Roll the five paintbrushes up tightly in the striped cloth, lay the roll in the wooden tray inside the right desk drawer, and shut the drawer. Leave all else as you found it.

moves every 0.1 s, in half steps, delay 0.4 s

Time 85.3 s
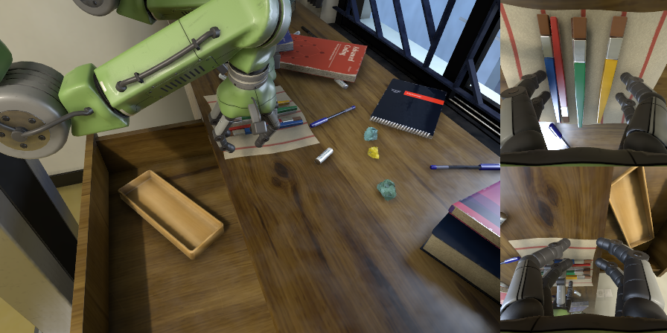C544 R497600370494597525403500474038t518473647i518527647m482527647r482473647e430563337 L505613410500600500474500596111t518563647i518436647m482436646r482563647e428549424

Lt500496500i500512500m500513500r500488500
Lt500497500i500512500m500513500r500488500
Lt500495500i500512500m500512500r500488500
Lt500493500i500511500m500506500r500489500
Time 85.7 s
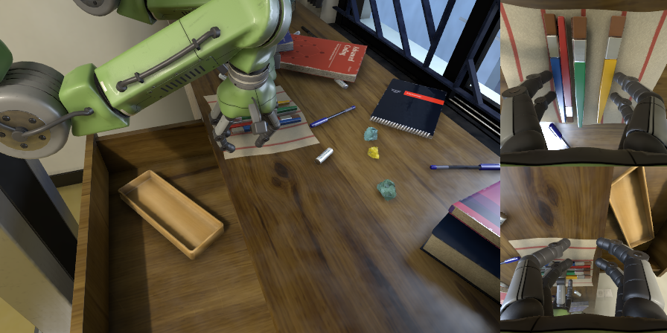C544 R497600370494597525403500474038t518473647i518527647m482527647r482473647e430563337 L505613410500600500474500596086t518551647i518448647m482449646r482551647e428549424

Lt500491500i500505500m500505500r500495500
Lt500491500i500505500m500505500r500496500
Lt500500499i500502500m500502500
Lt500499500i500507499m500506500r500493499
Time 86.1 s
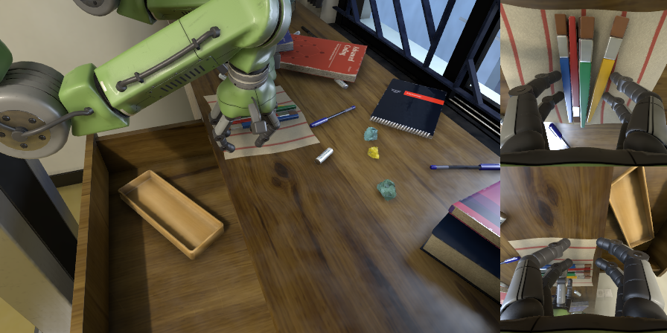C544 R497600370494597525403500474038t518473647i518527647m482527647r482473647e430563337 L505613410500600500474500596070t518546647i518461647m482462646r482538647e428549424

Li500507499m500506499r500493499
Lt500495500i500509499m500508499r500491499
Lt500495499i500507499m500507499r500492499
hold
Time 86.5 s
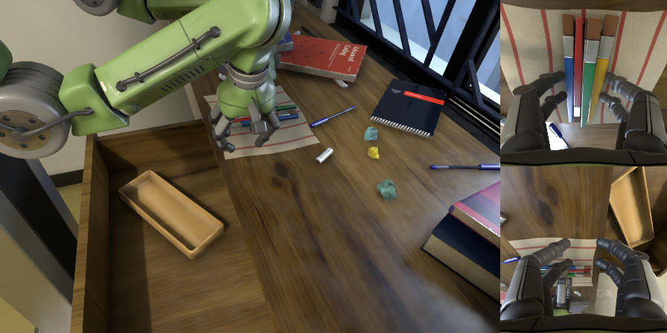C544 R497600370494597525403500474038t518473647i518527647m482527647r482473647e430563337 L505613410501600500474500596058t518540646i518466647m482465647r482533647e428549424

Lt500498500
hold
Lt500499501i500496501m500497501r500502500
L499500502t500503501i500491501m500492501r500506500
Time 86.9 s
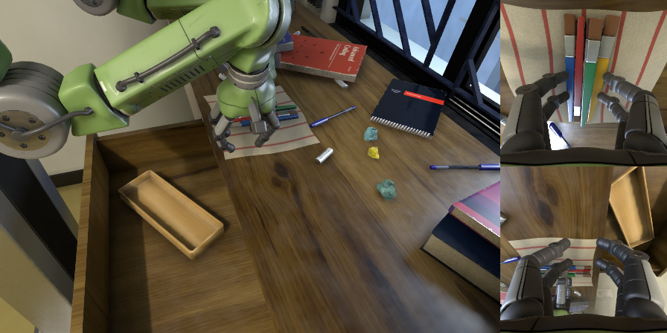C544 R497600370494597525403500474038t518473647i518527647m482527647r482473647e430563337 L505612410501600500474500596048t518535646i518470646m482469646r482532647e428548424

L502498501i500490500m500491500r500508500
L502496501t500503500i500491500m500493500r500505500
Lt500502500i500498500m500498500r500501500
L497496501t500501500i500501500m500501500
Li500503500m500502500
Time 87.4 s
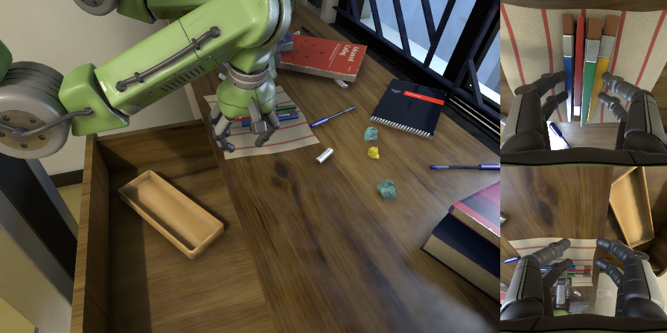C544 R497600370494597525403500474038t518473647i518527647m482527647r482473647e430563337 L505612410501600500474500596054t518535647i518466647m482465647r482534647e428548424

L497482501t500499500
L502460501
L523446507m500501500
L556446517
R498502508 L584454519500506500500
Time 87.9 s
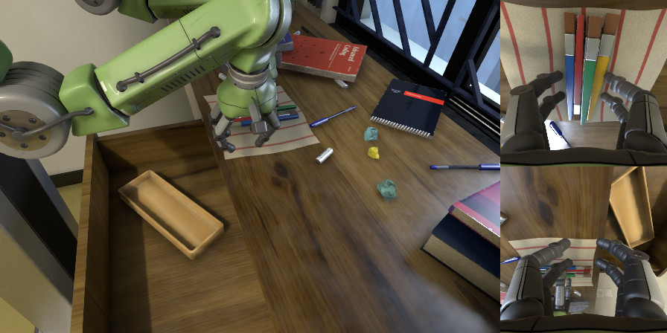C544 R497600370494597525403500474038t518473647i518527647m482527647r482473647e430563337 L505612410500600500474500596060t518537647i518462647m482462647r482537647e429548424

R494508522 L597464516500514500500
R489514535500502500500 L586478502497530496500
R487518545500504500500 L560490483496550494500
R485516544 L530502466495562491500
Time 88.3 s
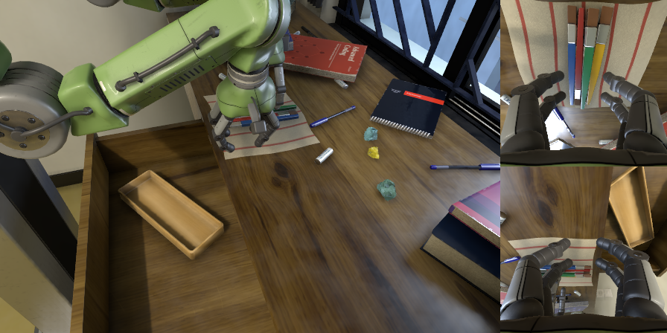C544 R497600370494597525403500474038t518473647i518527647m482527647r482473647e430563337 L513601412501600500474500597058t518537647i518463647m482463647r482537647e439541423

R487512536 L513506455495564491500
R490506524 L503510453495566491500
R495504511502502501500 L501512453495566491500
L501512453495566491500
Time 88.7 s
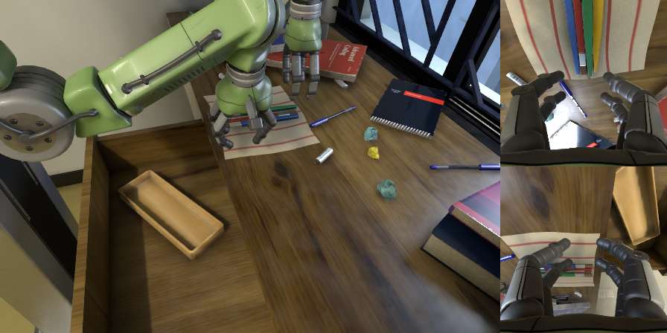C544 R495603378494597525403500476038t518473647i518527647m482527647r482473647e429565337 L530598411502600498501502600058t518537647i518463647m482463647r482537647e452536422

L502512454495564493500
L501512453496564494500
L499512453496564494500
L501510453495564491500
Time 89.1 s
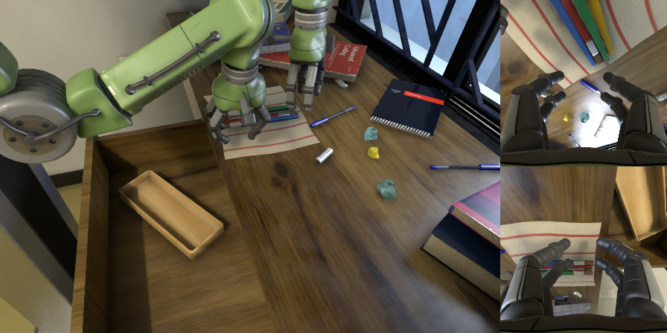C544 R494605382494597525403500476038t518473647i518527647m482527647r482473647e429566338 L531600402505600494542504590058t518537647i518463647m482463647r482537647e452538420

L501510458495560493500
L500508464496550494500
L501506476498536495500
L498504486497522496500
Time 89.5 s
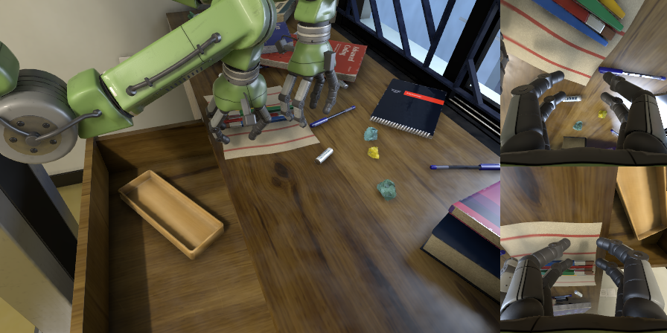C544 R494605382494596526403500477038t518473647i518527647m482527647r482473647e429566338 L532603392505599488579503561058t518537647i518463647m482463647r482537647e453538416

L498500495498510499500
R497498501
hold
hold
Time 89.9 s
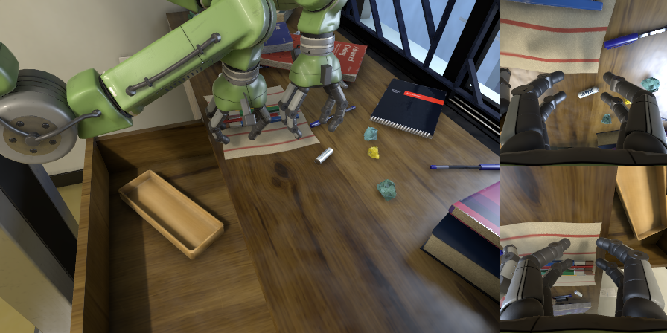C544 R494605382494596526403500477038t518473647i518527647m482527647r482473647e429566337 L532605384504599484596500528058t518537647i518463647m482463647r482537647e455538414

L497498501
hold
R499500502
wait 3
R497504501 L496504503t500494500i500506500m500506500r500494500
R496512500 L496512503t500489500i500511500m500511500r500489500
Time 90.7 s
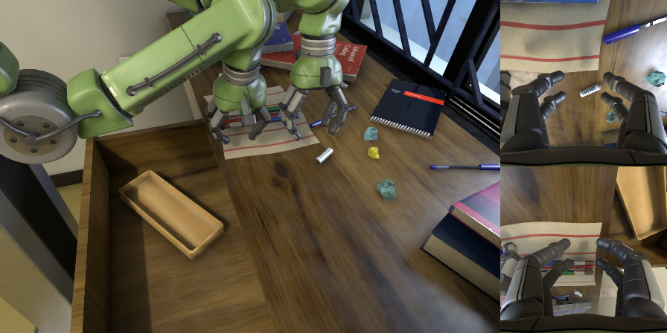C544 R494605382493596526403500477038t518473647i518527647m482527647r482473647e429566338 L532605383504598483597500524058t518537647i518463647m482463647r482537647e455538414

R493516501 L494518504t500497499i500504499m500504499r500496499
R494518504 L496518503t500495498i500508498m500508498r500492498
R494518504 L496518503t500496500i500504500m500504500r500497500
R496518500 L496518503t500498500i500503500m500503500
R497514501 L496516503t500496500i500505500m500505500r500495500
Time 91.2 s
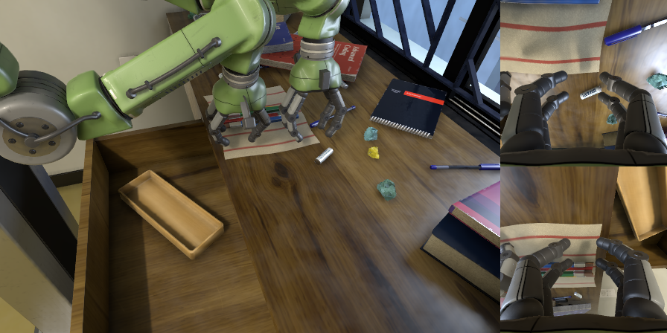C544 R494607382493596526403500477038t518473647i518527647m482527647r482473647e429566337 L532607384504599483597500524043t518529647i518470647m482470647r482530647e455539414

R497512501 L497512501t500501500i500499500m500499500r500501500
R497510501 L497510501t500497499i500504499m500504499r500496499
R497508501 L497508501t500500501i500499501m500499501r500500501
R498504499 L497504501t500497500i500504500m500504500r500496500
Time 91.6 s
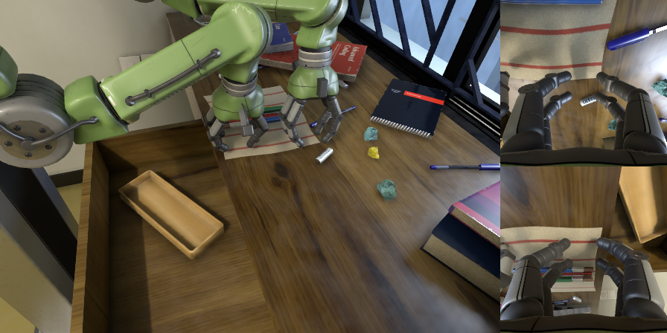C544 R493611382493596526403500476038t518473647i518527647m482527647r482473647e428567337 L532611384504598483597500524037t518526646i518474646m482474646r482527646e455539414

Lt500497499i500506499m500506499r500494499
Lt500501500i500499500m500499500r500501500
R497502501 Li500497501
hold
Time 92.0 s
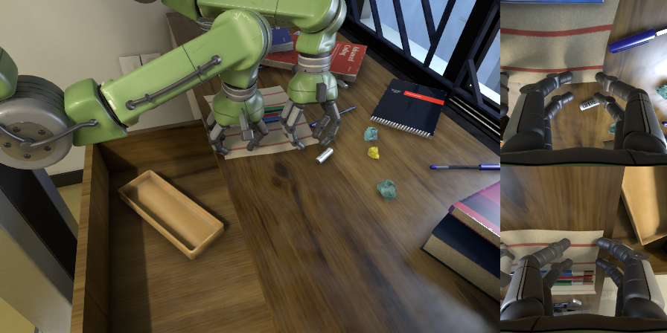C544 R493613382494596526403500476038t518473647i518527647m482527647r482473647e427567337 L532613384504599483597500524032t518524646i518476646m482476646r482524646e455540414

Li500496501
hold
L498502499i500496501
hold
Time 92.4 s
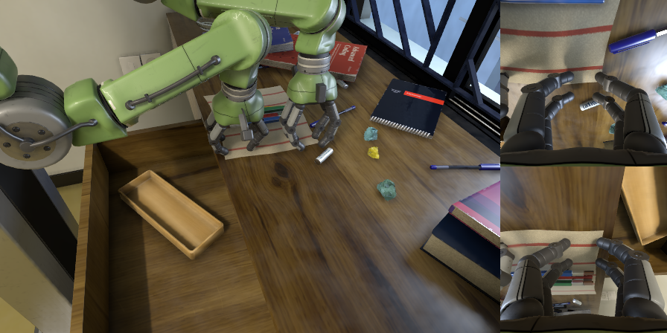C544 R493613382494596526403500477038t518473647i518527646m482527647r482473647e427567337 L532613384504598483597500524031t518524646i518477646m482476646r482524646e455540414

hold
R500502500t500503500i500498501m500497500r500503500 L496502500t500498500i500500501m500502500r500498500
R502500501t500505500i500495500m500494500r500505500 L493502501t500496500i500504500m500504500r500496500
R504500502t500505500r500505500 L491502500
R505502503t500505500i500494500m500494500r500505500 L491502500t500496500i500504500m500504500r500496500
R505502503t500505500i500495500m500494500r500505500 L490500497t500496500i500504500m500504500r500496500
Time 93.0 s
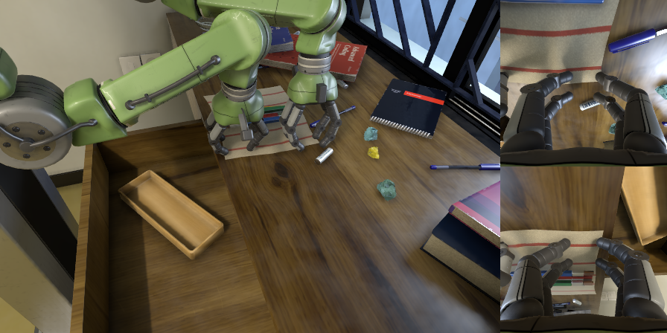C544 R493613382494597525403500476038t518473647i518527646m482527647r482473647e427567337 L532613384504599483597500524033t518525646i518476646m482475646r482525646e455540414

R505500503t500505500i500495500m500494500r500505500 L490500497m500504500r500496500
R505502503t500505500i500495500m500494500r500505500 L491502500t500496500i500503500m500504500r500496500
R505502503t500505500i500495500m500494500r500505500 L491502500t500496500i500503500m500504500r500496500
R504500502t500505500i500495500m500494500r500505500 L491502500t500496500i500503500m500504500r500496500
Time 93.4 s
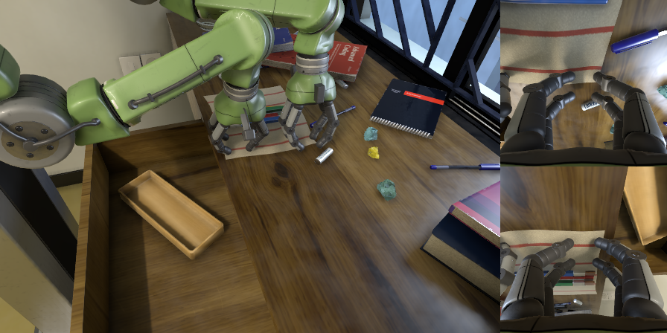C544 R494613382493596525403500477029t518479647i518524647m482521647r482479647e428567337 L531613384504599483597500524025t518521646i518480646m482479646r482521646e454541414

R504500502t500505500i500495500m500494500r500505500 L491502500t500496500i500503500m500504500r500496500
R504502502t500505500i500495500m500494500r500505500 L491502500t500496500i500503500m500504500r500496500
R504502502t500505500i500495500m500494500r500505500 L489502499t500496500i500504500m500504500r500496500
R504500502t500505500i500495500m500494500r500506500 Lt500496500m500504500r500496500
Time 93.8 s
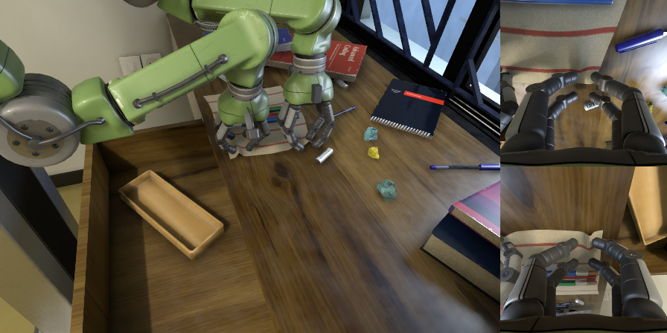C544 R496613383493596525403500477018t518485647i518520647m482514647r482484647e430567338 L529613383504599483597500524018t518517646i518484646m482484646r482516646e453542414

Rt500505500i500495500m500494500r500506500 Lt500496500i500504500m500504500r500496500
Rt500505500i500495500m500494499r500506499 Lt500495500m500504500r500496500
R499502502t500505500i500495500r500507499 L497502501t500495500i500504500m500504500r500495500
Rt500505500i500494500r500508499 Lt500495500i500504500m500505500r500495500
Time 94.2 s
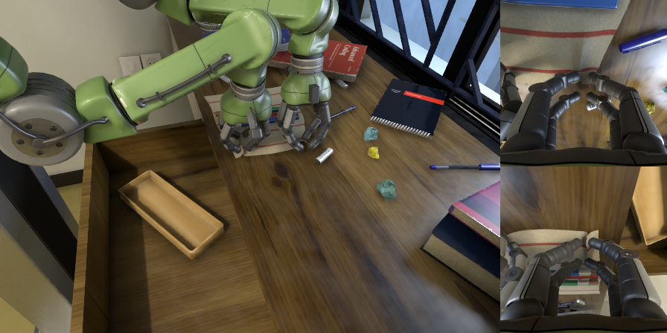C544 R497613383494596525403500477007t518491647i518514647m482507647r482490647e431567338 L528613383504599483597500524010t518513646i518487646m482488646r482512646e451543414

Rt500503499i500496499r500505498 Lt500495500i500504500m500505500r500495500
R497504501t500507497i500489496m500488495r500511495 Lt500495500i500504501m500506500r500494500
Rt500511494i500484493m500483492r500516492 Lt500495500i500505500m500507499
Rt500513494i500481492m500481491r500518491 Lt500495499i500506499
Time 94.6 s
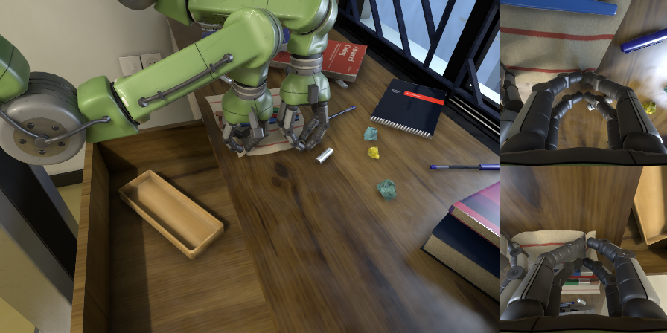C544 R497613383494596525403500477001t518496647i518512648m482505648r482492648e431567338 L528613383504599483597500524002t518508647i518491646m482493647r482507647e451543414

Li500506497m500508496r500491496
R497502501 L498502504t500492496i500511495m500514493r500485493
R498498504 L497500505t500488494i500516492m500519490r500481490
R497496505 L497496505r500481490
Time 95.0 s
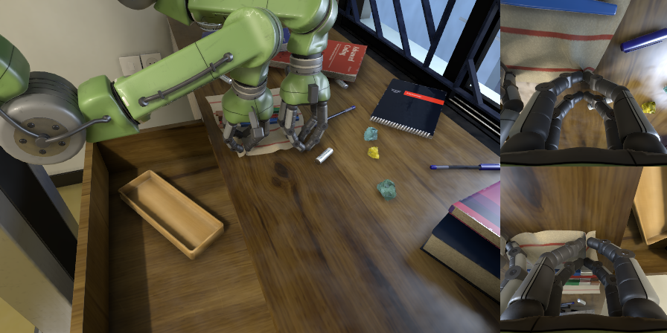C544 R497613383494597525403500477000t518496648i518512648m482505648r482494648e432567338 L528613383504599483597500524000t518505648i518492648m482494649r482506649e451542414

R496492507 L496492507
R495486506t500510495i500486494m500486493r500514493 L496486507t500490495i500514493m500517492r500483492
R494480508t500507497i500489496m500489495r500510496 L495482506t500493497i500510496m500513495r500487495
R496478509 L496478507t500494497i500509496m500511495r500489495
